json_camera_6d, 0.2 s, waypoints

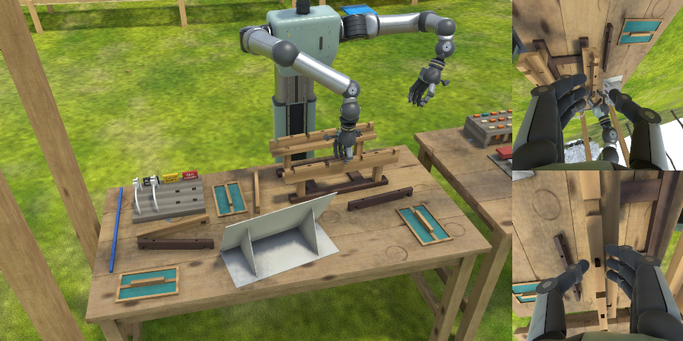R 368 -55 1832, 3 76 65, -24 -63 74, 25, tips 0 -22 144, 23 20 146, 0 21 146, -23 20 146. L 680 -287 1827, -38 90 21, 22 31 -92, 33, tips 0 26 145, 23 -25 146, 0 -25 146, -23 -25 147. Base. Camera 1251, -6 -81 -59
{"right": {"position": [0.368, -0.055, 1.832], "rotation": [-0.971, 0.175, -0.165, -0.239, -0.628, 0.741], "gripper": 0.025, "thumb": [0.000, -0.022, 0.144], "index": [0.023, 0.020, 0.146], "middle": [0.000, 0.021, 0.146], "ring": [-0.023, 0.020, 0.146]}, "left": {"position": [0.680, -0.287, 1.827], "rotation": [0.899, 0.301, 0.318, 0.222, 0.312, -0.924], "gripper": 0.033, "thumb": [0.000, 0.026, 0.145], "index": [0.023, -0.025, 0.146], "middle": [0.000, -0.025, 0.146], "ring": [-0.023, -0.025, 0.147]}, "base": [0.000, 0.000, 0.000]}

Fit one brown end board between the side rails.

{"right": {"position": [0.359, -0.075, 1.817], "rotation": [-0.970, 0.182, -0.160, -0.240, -0.621, 0.746], "gripper": 0.033, "thumb": [0.000, -0.027, 0.145], "index": [0.023, 0.024, 0.146], "middle": [0.000, 0.024, 0.146], "ring": [-0.023, 0.024, 0.146]}, "left": {"position": [0.660, -0.250, 1.823], "rotation": [0.918, 0.241, 0.314, 0.220, 0.347, -0.912], "gripper": 0.033, "thumb": [0.000, 0.026, 0.145], "index": [0.023, -0.025, 0.146], "middle": [0.000, -0.025, 0.146], "ring": [-0.023, -0.025, 0.147]}, "base": [0.000, 0.000, 0.000]}
